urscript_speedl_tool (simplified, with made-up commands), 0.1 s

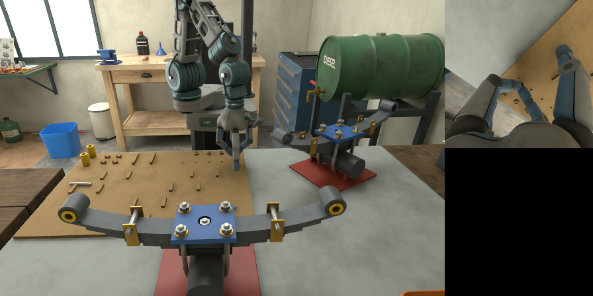R 33 439 809, 0 100 0, -100 0 -1, 0, tips 0 -8 153, 99 0 155, 0 11 154, -102 0 154. Base. Camera 487, -1 46 89, 100 2 0

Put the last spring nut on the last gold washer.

speedl(in_tool([0.000, 0.000, 0.000, 0.00, 0.00, 0.00]), a=5)
rq_move(255)
set_thumb([0.000, 0.000, 0.000])
set_index([0.000, 0.000, 0.000])
set_middle([0.000, 0.000, 0.000])
set_ring([0.000, 0.000, 0.000])
set_base([0.000, 0.000, 0.00])
